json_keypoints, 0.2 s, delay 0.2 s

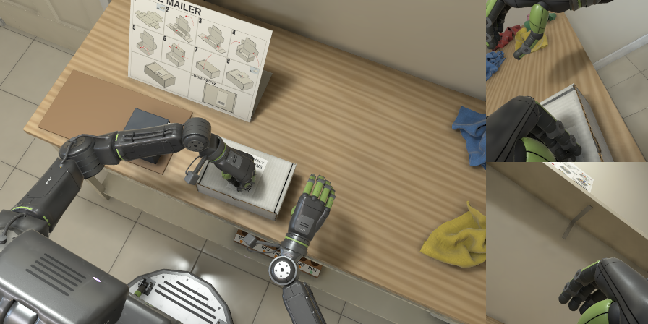R 526 -236 984, 87 13 -48, 49 -4 87, 30, tips 15 24 125, 21 69 125, 4 69 125, -13 70 122, -28 72 109. L 468 -64 889, -9 -7 -99, -21 98 -5, 0, tips 12 -41 120, 22 -49 125, 4 -49 124, -12 -51 121, -28 -53 109. Base. Camera 126 -263 2058, 32 18 -93, 48 -88 0
{"right": {"points": [422.1, -251.9, 1041.5, 514.2, -235.4, 962.3, 538.5, -237.5, 1005.9], "thumb": [14.8, 23.9, 124.6], "index": [21.0, 68.9, 125.0], "middle": [4.0, 69.0, 125.2], "ring": [-12.5, 69.8, 121.8], "little": [-27.6, 71.7, 109.4]}, "left": {"points": [479.1, -56.1, 1008.3, 466.1, -54.3, 888.6, 470.4, -73.8, 889.5], "thumb": [12.5, -40.6, 119.6], "index": [22.2, -49.4, 125.4], "middle": [3.6, -48.7, 123.8], "ring": [-12.1, -50.6, 121.5], "little": [-27.9, -52.8, 109.1]}, "base": [0.0, 0.0, 0.000]}

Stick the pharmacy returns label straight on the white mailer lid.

{"right": {"points": [423.0, -252.0, 1042.0, 515.0, -235.6, 962.7, 539.4, -237.7, 1006.4], "thumb": [14.7, 24.1, 124.5], "index": [21.0, 69.0, 125.1], "middle": [4.0, 69.2, 125.2], "ring": [-12.5, 69.7, 122.0], "little": [-27.1, 71.9, 109.6]}, "left": {"points": [477.5, -46.5, 1038.3, 459.9, -32.4, 918.1, 470.6, -77.6, 920.2], "thumb": [10.0, -19.9, 121.8], "index": [21.8, -68.4, 127.3], "middle": [3.6, -69.9, 125.8], "ring": [-12.4, -72.2, 122.6], "little": [-28.9, -69.2, 110.0]}, "base": [-0.1, -0.1, 0.000]}
